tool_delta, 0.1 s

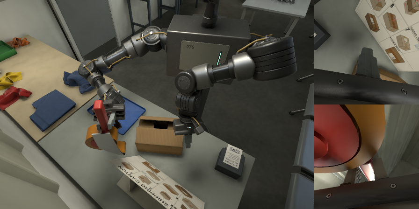R -185 434 272, 13 -46 -88, 99 9 10, 22. L 103 648 301, 4 92 -40, -100 0 -9, 0. Base. Camera 941, -3 78 63, 100 4 0

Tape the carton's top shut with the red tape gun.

R489501492500499499478 L493500492500501500500 B457502457
